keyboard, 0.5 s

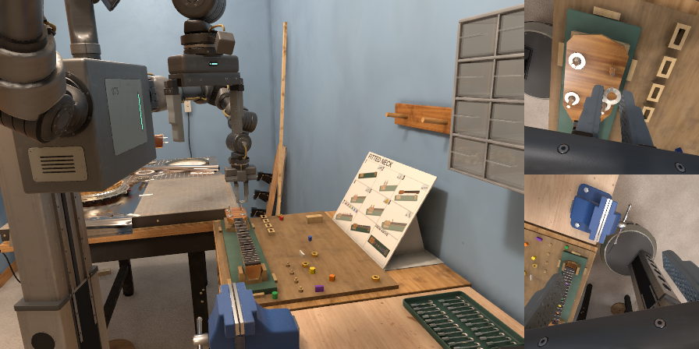R -93 74 647, 0 100 0, -73 0 -68, 110. L -91 409 1330, 0 100 0, 99 0 17, 20. Base. Camera 1417, -1 23 97, 100 4 0

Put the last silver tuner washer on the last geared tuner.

L> a5 f8 w14 x20
